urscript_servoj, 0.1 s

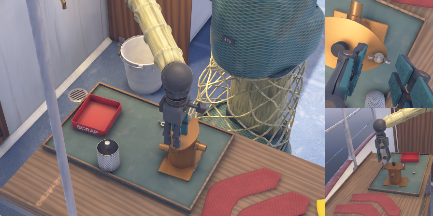R joints 121 -1 66 69 128 81 133, 781 224 1043, 0 1 -100, 95 30 0, 45. Torso joints 517. Camera 1635 904 2259, -53 -46 -71, -66 75 1
servoj([2.1158, -0.0123, 1.1585, 1.2123, 2.2417, 1.4151, 2.3214])
rq_move(153)
set_torso([0.517])

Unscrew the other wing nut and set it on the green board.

servoj([2.1023, -0.0120, 1.1517, 1.2215, 2.2325, 1.3987, 2.3174])
